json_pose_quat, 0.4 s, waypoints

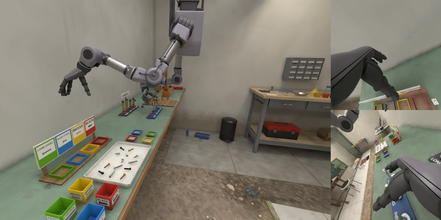R 253 -99 130, -79 43 -43, 54 82 -17, 96, tips 15 -12 123, 26 105 125, 5 106 125, -11 40 66, -27 37 59. L 593 425 283, 0 0 -100, -100 0 0, 96, tips 15 12 123, 26 -105 124, 5 -106 125, -16 -106 122, -40 -102 103. Base. Camera 110 1223 464, 2 -95 -31, -100 -3 2
{"right": {"position": [0.253, -0.099, 0.130], "rotation": [0.527, -0.285, -0.796, -0.083], "gripper": 0.096, "thumb": [0.015, -0.012, 0.123], "index": [0.026, 0.105, 0.125], "middle": [0.005, 0.106, 0.125], "ring": [-0.011, 0.040, 0.066], "little": [-0.027, 0.037, 0.059]}, "left": {"position": [0.593, 0.425, 0.283], "rotation": [0.000, 0.707, -0.707, 0.000], "gripper": 0.096, "thumb": [0.015, 0.012, 0.123], "index": [0.026, -0.105, 0.124], "middle": [0.005, -0.106, 0.125], "ring": [-0.016, -0.106, 0.122], "little": [-0.040, -0.102, 0.103]}, "base": [0.000, 0.000, 0.000]}

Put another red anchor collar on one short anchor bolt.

{"right": {"position": [0.254, -0.103, 0.142], "rotation": [0.514, -0.307, -0.795, -0.096], "gripper": 0.082, "thumb": [0.015, 0.000, 0.124], "index": [0.025, 0.097, 0.126], "middle": [0.005, 0.096, 0.125]}}
